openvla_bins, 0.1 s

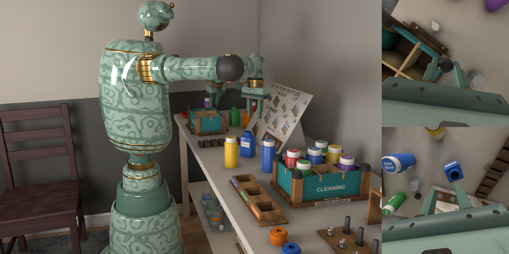R 267 -51 1384, 3 96 27, -64 -18 74, 40. L 136 -133 1996, -13 86 49, 82 -18 55, 33. Base. Camera 1325, -4 -96 -27

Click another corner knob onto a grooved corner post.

128 128 128 128 128 128 93 128 128 128 128 128 128 116 128 128 128
